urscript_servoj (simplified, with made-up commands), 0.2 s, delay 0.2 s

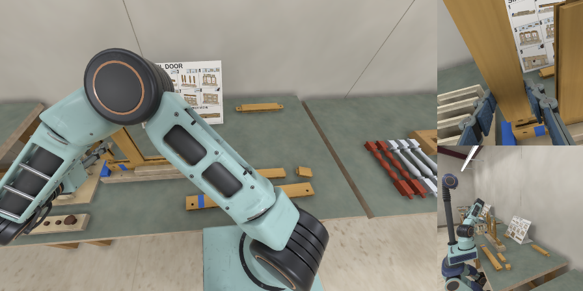R joints -46 51 51 98 78 -94 133, 356 514 200, 90 1 -43, 1 -100 -1, 47. Torso joints 278. Base. Camera -6 129 647, 61 -5 -79, -8 -100 0
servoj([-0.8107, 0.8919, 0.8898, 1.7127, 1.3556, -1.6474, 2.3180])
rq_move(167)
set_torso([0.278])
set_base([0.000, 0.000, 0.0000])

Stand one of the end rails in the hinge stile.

servoj([-0.8175, 0.9105, 0.8783, 1.7172, 1.3449, -1.6462, 2.3388])
rq_move(188)
